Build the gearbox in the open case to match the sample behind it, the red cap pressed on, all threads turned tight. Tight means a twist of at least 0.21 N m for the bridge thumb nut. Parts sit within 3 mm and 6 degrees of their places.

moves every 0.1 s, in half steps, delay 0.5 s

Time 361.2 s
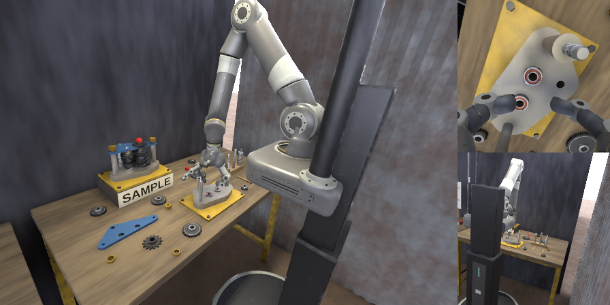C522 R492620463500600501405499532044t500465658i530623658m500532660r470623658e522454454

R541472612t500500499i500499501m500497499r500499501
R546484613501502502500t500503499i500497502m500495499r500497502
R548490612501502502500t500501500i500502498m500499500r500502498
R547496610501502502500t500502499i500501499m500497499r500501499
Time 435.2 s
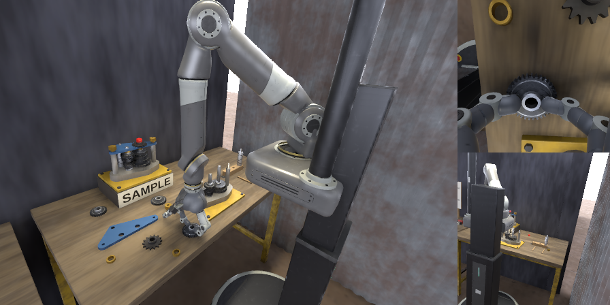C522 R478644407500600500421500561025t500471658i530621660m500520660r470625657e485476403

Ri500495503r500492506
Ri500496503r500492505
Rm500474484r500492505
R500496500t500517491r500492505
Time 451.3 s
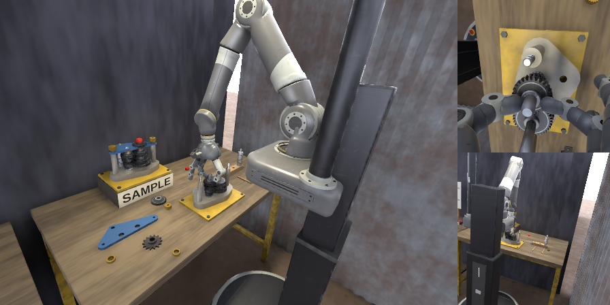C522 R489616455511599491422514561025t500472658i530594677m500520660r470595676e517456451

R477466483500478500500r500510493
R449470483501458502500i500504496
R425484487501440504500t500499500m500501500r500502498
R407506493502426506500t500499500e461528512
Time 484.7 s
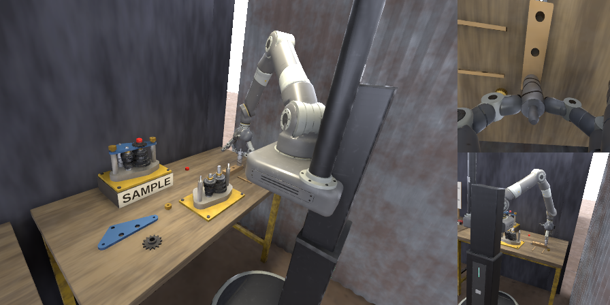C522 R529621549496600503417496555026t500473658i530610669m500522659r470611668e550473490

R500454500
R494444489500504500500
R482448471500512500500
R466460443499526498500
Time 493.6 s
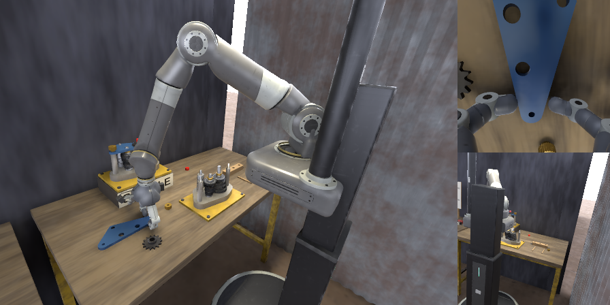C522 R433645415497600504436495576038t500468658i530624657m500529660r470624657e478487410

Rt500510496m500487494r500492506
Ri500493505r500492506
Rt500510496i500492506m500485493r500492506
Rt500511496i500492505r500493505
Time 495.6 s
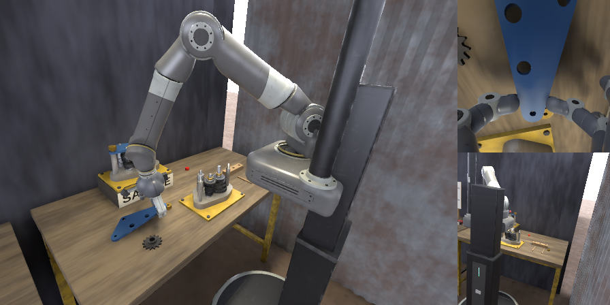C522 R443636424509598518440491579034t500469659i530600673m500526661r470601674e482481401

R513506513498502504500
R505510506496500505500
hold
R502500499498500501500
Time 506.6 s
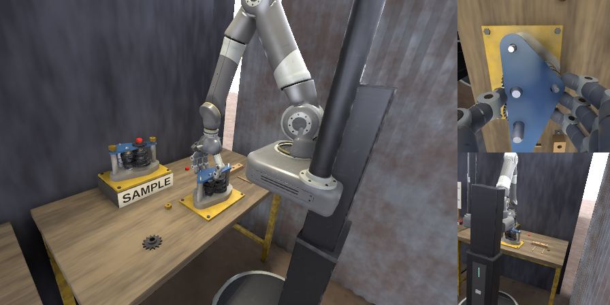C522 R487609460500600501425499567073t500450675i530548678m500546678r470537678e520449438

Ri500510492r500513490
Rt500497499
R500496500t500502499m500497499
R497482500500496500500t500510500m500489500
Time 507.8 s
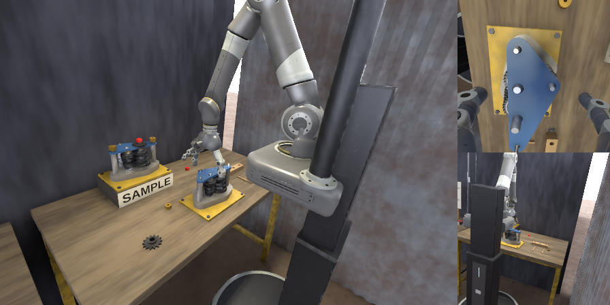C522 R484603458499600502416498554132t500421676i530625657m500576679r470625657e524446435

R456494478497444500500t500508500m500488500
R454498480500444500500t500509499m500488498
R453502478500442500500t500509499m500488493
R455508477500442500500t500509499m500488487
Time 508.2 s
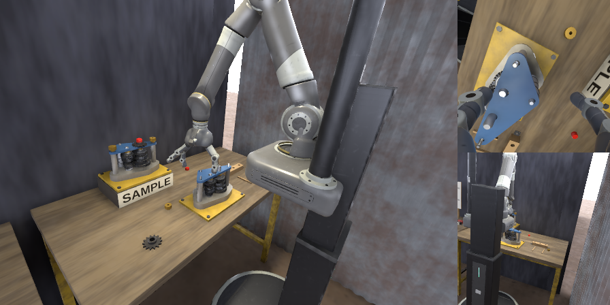C522 R473600453500600501401500514111t500428676i530625657m500562678r470625657e523447436

R457514477500446500500t500509500m500487484
R463522478500450500500t500510500m500489488
R467530477498454501500t500510497m500497494
R473538481498460501500t500512491m500498498
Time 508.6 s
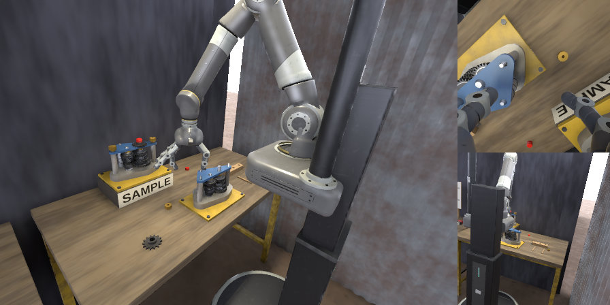C522 R463599448500600501405500470088t500437676i530625657m500548677r470625657e519450438

R479544483500468500500t500512487m500498500
R485546487500474500500t500513485m500497500
R489546486501478502500t500511490m500499500
R491546489501482502500t500504500i500498502m500494498r500498501
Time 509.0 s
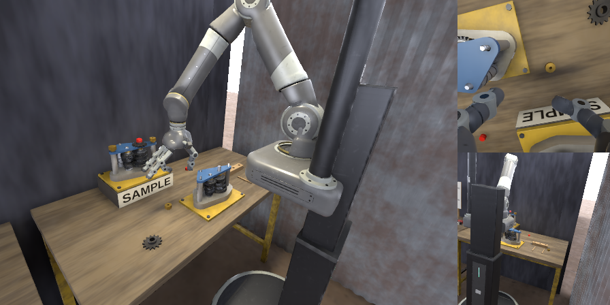C522 R454603443500600500426500433062t500447676i530625657m500532661r470625657e512455441

R493548488500484500500t500495503i500501500m500499500r500499500
R494550489500486500500t500499499
R496550491500488503500t500501497r500502499
R496548491500490503500t500504497
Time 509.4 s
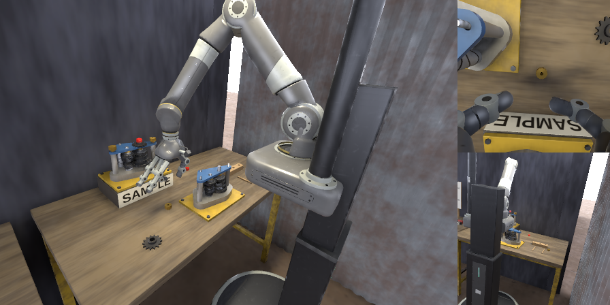C522 R450613440501600500444500417044t500463662i530625657m500530660r470625657e503463443

R497548492500490500500
R498546494
R499540498501496502500t500502499
R500522500
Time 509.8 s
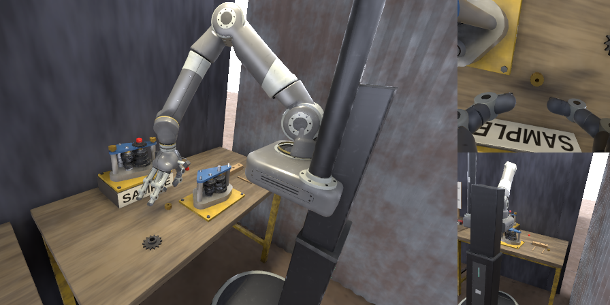C522 R448624437501600500455501411042t500464660i530625657m500529660r470624657e495470444

hold
Rt500501500
hold
R500502500
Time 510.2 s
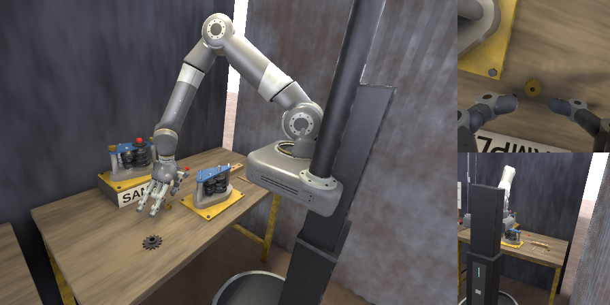C522 R447635436501600500460500408039t500467658i530624657m500529660r470625657e489478443

R500508500
R501516502497502500500
R501518502
R501516502500500500500
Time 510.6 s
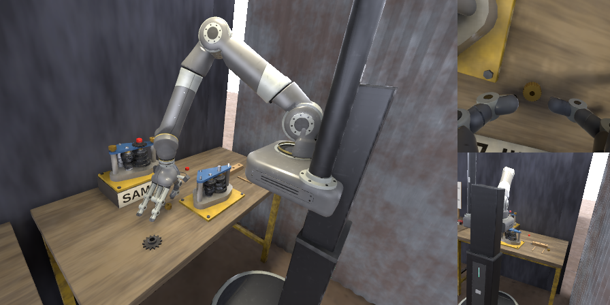C522 R447637436500600500461500408038t500468658i530624657m500529660r470625657e489478443

R500512500t500502499i500499500m500497499r500498501
R499508498t500502500i500500499m500499500r500499500
R500504500i500500499m500497499r500499501
R500502500t500504499i500500499m500495498r500496504
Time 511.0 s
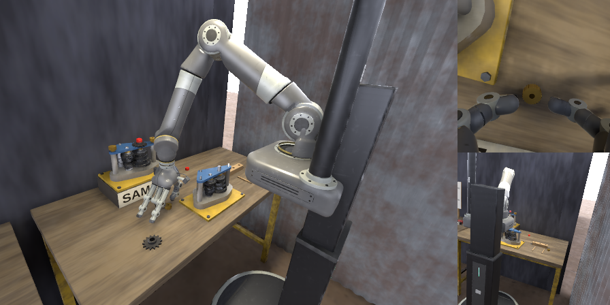C522 R447640436500600499460499408038t500468658i530624657m500529660r470625657e487480444

Rt500501500i500505496m500499500r500501500
R500500500t500502499i500504497m500497499r500497503
Rt500504501i500507494m500497502r500503497
hold
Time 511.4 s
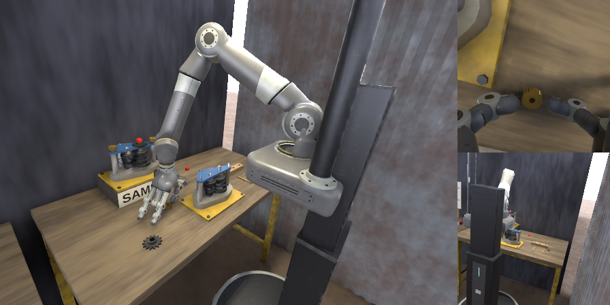C522 R447642436500600500460500408035t500470658i530620661m500527660r470623658e486482443

Rt500504500m500497501
Rt500504500m500495500
Rt500504500m500495500
Rt500498500m500495500
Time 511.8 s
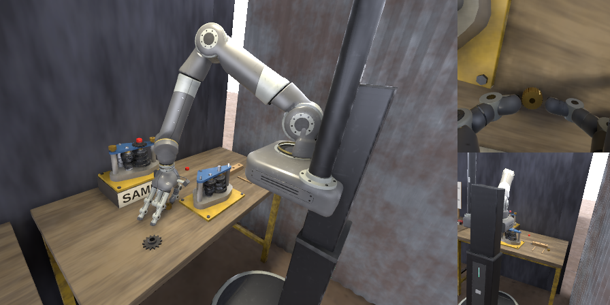C522 R447642436500600500460500408029t500472657i530622659m500524659r470622659e486482443

Rt500500499m500497499r500503497
Rt500502498i500497502m500495497r500501499
Ri500495505m500497497r500498501
Rt500505498i500494505m500495498r500497502
Ri500492506r500498502
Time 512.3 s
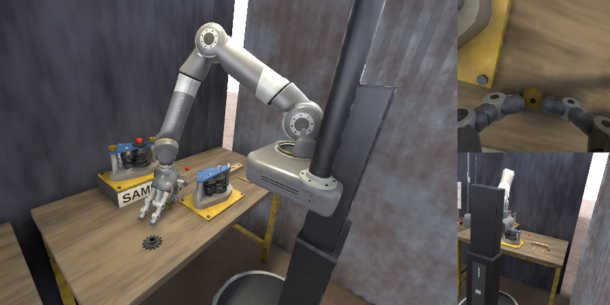C522 R447642436500600500460500408022t500475659i530624657m500521661r470621660e486482443

Rt500505498i500492506m500494498r500499501
Rt500506498i500492506m500493497r500499501
Ri500492505m500492496r500497502
R500496500i500492505r500496503
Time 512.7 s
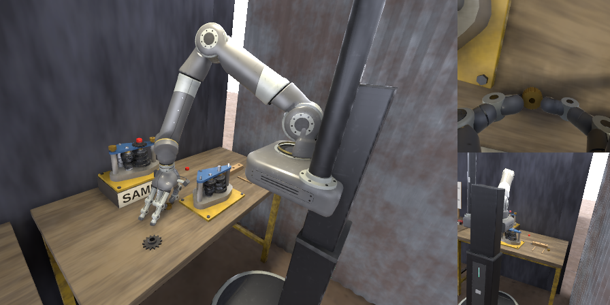C522 R447642436500600500460500408022t500475658i530620661m500519660r470615665e486482443

R500490500i500492505
R506474501500492500500t500506497i500492505r500497502
R515452503500478500500i500492504
R530430507500456500500
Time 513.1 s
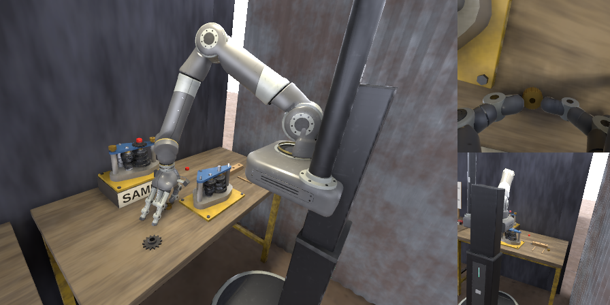C522 R447642436500600500460500408022t500475658i530611668m500520660r470613667e486482443

R547412509500432500500
R557406512500418500500i500496502r500499501
R560410512500416500500
R559418511499418498500
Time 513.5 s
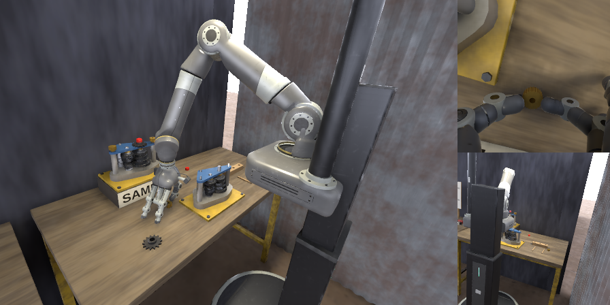C522 R449636436500600500468500405022t500475659i530601674m500520660r470608670e490477444

R557424512499420498500r500500499
R557430512499422498500
R560438512499426498500
R560450512499430498500
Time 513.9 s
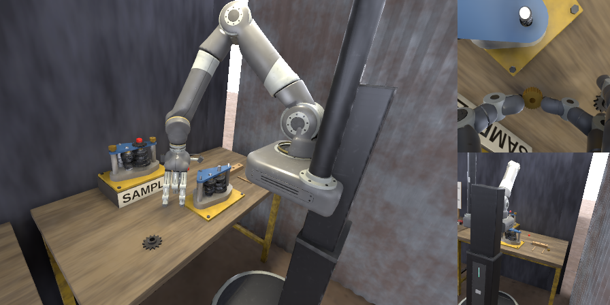C522 R460616438499600500525501403022t500475658i530596676m500520660r470608670e509461451

R549474508499446498500
R531502504499468498500
R512512503499484498500
hold
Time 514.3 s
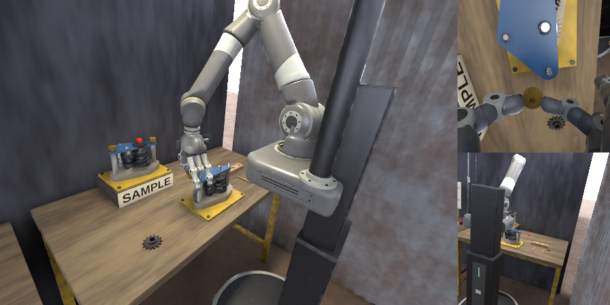C522 R473600441499600500576501435022t500475658i530595677m500520660r470603674e530450453

hold
R502500499
R500508500
R501514502
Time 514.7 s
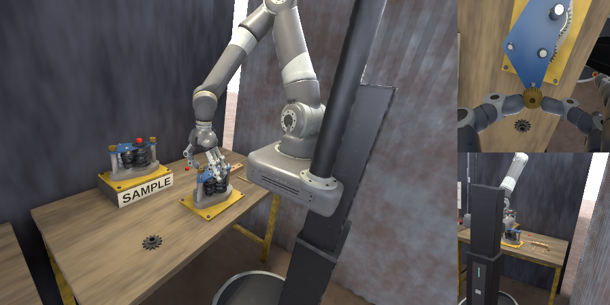C522 R481598442500600499592500460022t500475658i530595677m500520660r470602674e537448454

R501516502
R500516500
R500516500
R500516500
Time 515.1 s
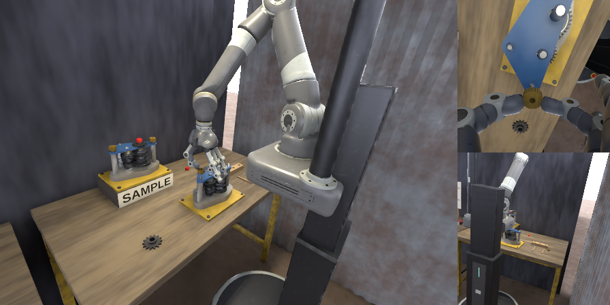C522 R481599442500600499592500460022t500475658i530595677m500520660r470602674e536449455

hold
hold
R502500499502546499500
R502500499502592499500
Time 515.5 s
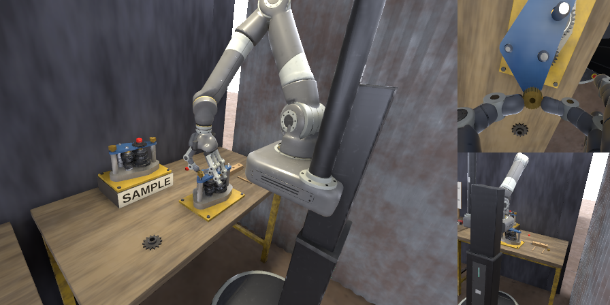C522 R481603442500600499591500460022t500475658i530595677m500520660r470602674e533451456

R502500499502604499500
R502500499502604499500
R500500500500606500500
R500500500500606500500
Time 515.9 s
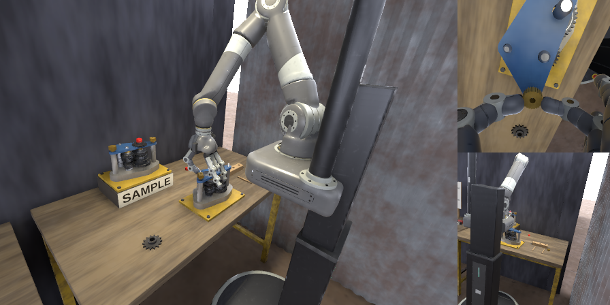C522 R481604442500600499585500447022t500475658i530595677m500520660r470602674e532451455

R500500500500604500500
R500500500500604500500
R500500500502604499500
R500500500502606499500
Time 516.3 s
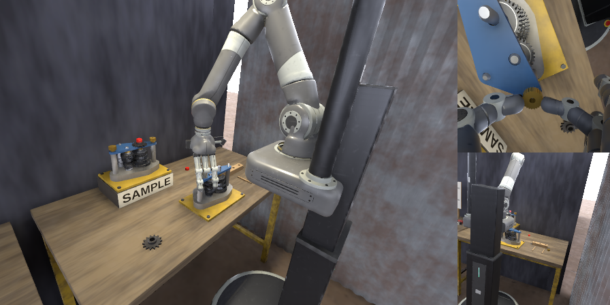C522 R481604442500600500520500402022t500475658i530595677m500520660r470602674e529449448

R501500502501606502500
R501500502501604502500
R501500502500604500500
R501500502500604500500
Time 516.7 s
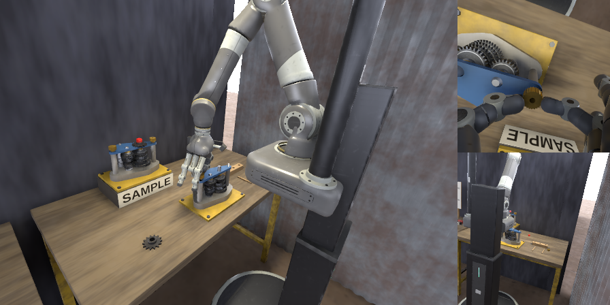C522 R480604442501600500442500418022t500475658i530595677m500520660r470602674e526447441

R501500502500604500500
R501500502500604500500
R501500502500604500500
R503500500502604499500
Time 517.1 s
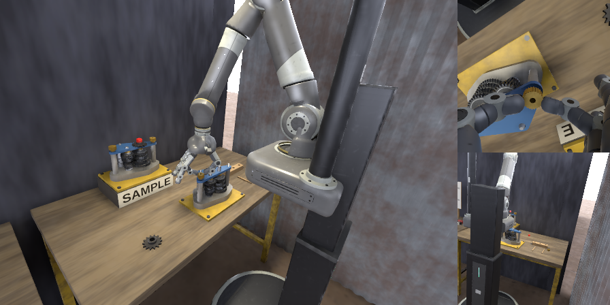C522 R480604442500600500401500486022t500475658i530595677m500520660r470602674e524446435

R503500500502604499500
R503500500500604500500
R503500500500604500500
R503500500500594500500t500505497m500494498r500505497
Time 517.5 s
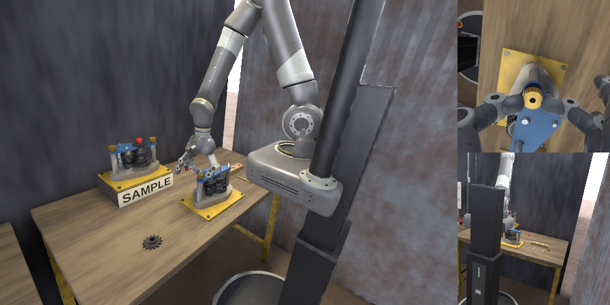C522 R480604442500600500422500563022t500475658i530595677m500520660r470602674e522446429

R503500500501552502500t500502499m500498499r500502499
R503500500500500500500t500499500m500501500r500501500
R503500500500446500500t500498500m500502500
R500500500500406500500t500497500m500503500r500499501
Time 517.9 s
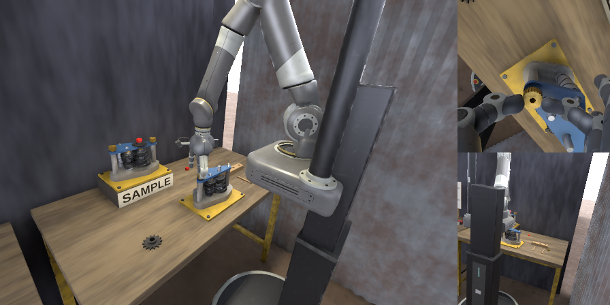C522 R480604443501600500493500600022t500475658i530595677m500520660r470602674e520446423

R497500500500392500500t500498500i500507497m500503500r500505497
R497500500500390500500i500517491r500512492
R497500500500390500500i500523486r500516488
R500500500500388500500i500519487m500501500r500513490
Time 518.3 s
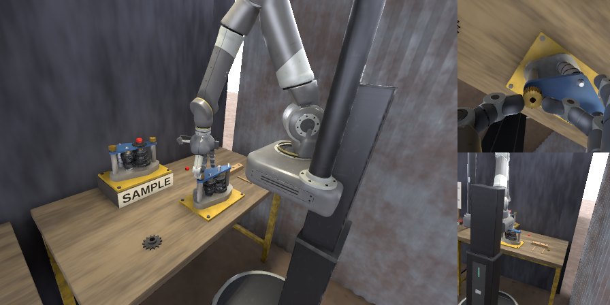C522 R481604443500600500498500600023t500475658i530595677m500521660r470603674e520446423

R500500500499390498500r500506495
R499500498499390498500t500501500i500508493r500505496
R499500498500392500500i500506495r500505496
R502500499500392500500
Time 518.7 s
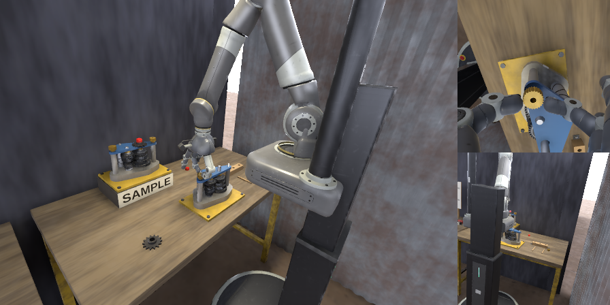C522 R480604442500600500423500564027t500473658i530609669m500523660r470612668e522446429

R502500499499390498500r500505496
R502500499499390498500r500505496
R502500499500392500500r500505496
R502500499500392500500r500505495
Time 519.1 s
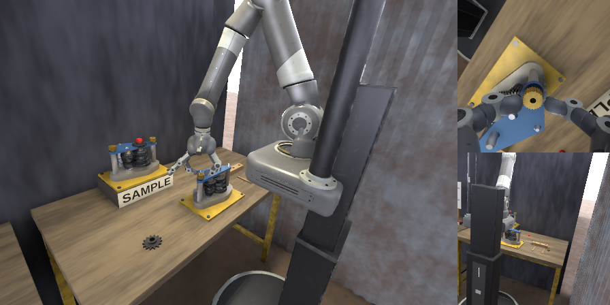C522 R480604442500600500401500483028t500473658i530622659m500524660r470616665e524447435

R502500499500390500500
R501500502499390498500t500504500m500496500
R503500500499392498500t500505500m500495500r500504496
R503500500498398501500
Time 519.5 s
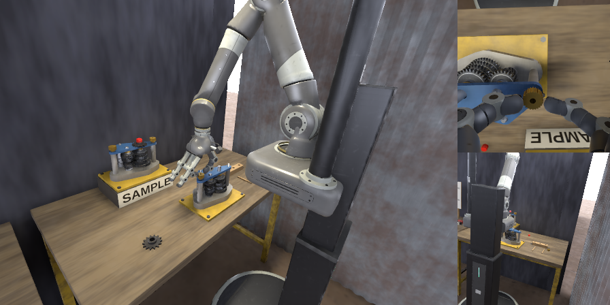C522 R481604442500600500449501414027t500474658i530625657m500524660r470621661e526447442

R500500500498438501500t500499499m500495500
R500500497500480500500t500500499m500499500
Rt500502498i500499501m500496498r500504497
Rt500505498i500495504m500494497r500500499
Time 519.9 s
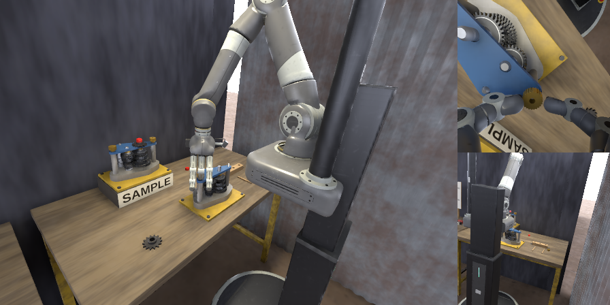C522 R481604442501600500532500405023t500475659i530625657m500522660r470620662e529449449

R500500500500510500500t500506497i500491507m500493496r500495504
R500500500500550500500i500492507r500492506
R499500498500592500500t500507497i500492506m500492496r500492506
R499500498500610500500i500492506r500492506
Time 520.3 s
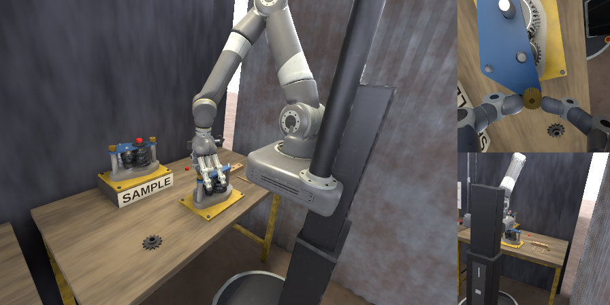C522 R481604442500600500557500418022t500474659i530624657m500519660r470620661e530449451

R500500500500612500500i500492506r500492505
R500500500500612500500i500492505r500492505
R498500501500612500500r500493504
R498500501500612500500i500498501r500493504
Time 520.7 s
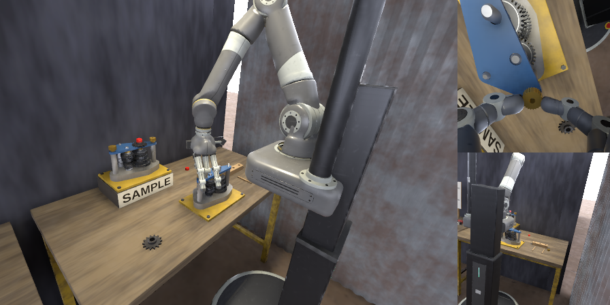C522 R481604442500600500523500403022t500475658i530616665m500520660r470614666e529449448

R500500503500612500500i500496502r500494503
R500500503500610500500i500495503r500495503
R501500502500610500500
R501500502502612499500i500496502r500496501
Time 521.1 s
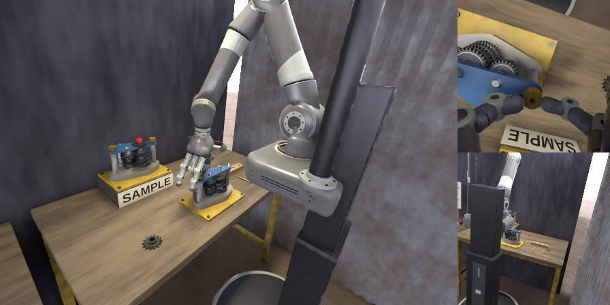C522 R480604442500600500440500420022t500475659i530606671m500520660r470605671e526447441

R501500502502612499500r500498500
R502500503501610502500
R502500503501610502500i500498501r500498501
R502500503500612500500
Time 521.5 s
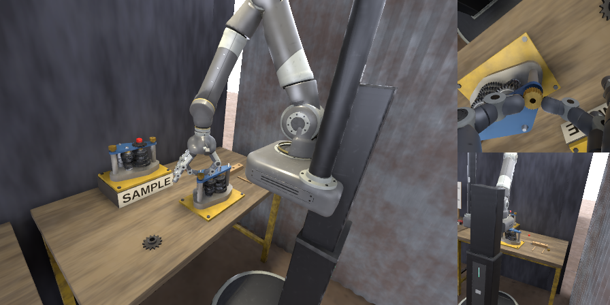C522 R480604442500600500400500495022t500476659i530601674m500520660r470599675e524447435

R504500502500610500500
R504500502500610500500
R504500502500602500500t500504498m500493497
R503500500502556499500t500501499m500498499
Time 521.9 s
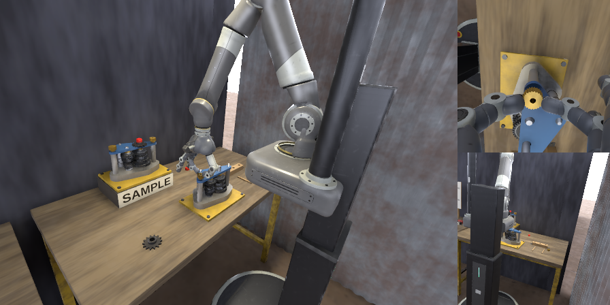C522 R480604442500600500432500573022t500476659i530599675m500520660r470597675e522446428

R503500500502502499500t500499500m500501500r500501500
R503500500500446500500t500498500m500503500
R500500500500406500500t500497500m500504500
R498500501500390500500t500498500i500508496r500508496
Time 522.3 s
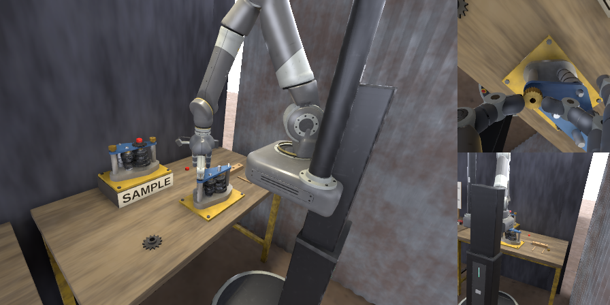C522 R480604443500600500510500600022t500476659i530598676m500520660r470594676e520446422

R497500500500388500500i500516491r500516491
R499500498499390498500i500520487r500517490
R500500497499390498500i500516489r500516489
R499500498500392500500i500509492r500514489
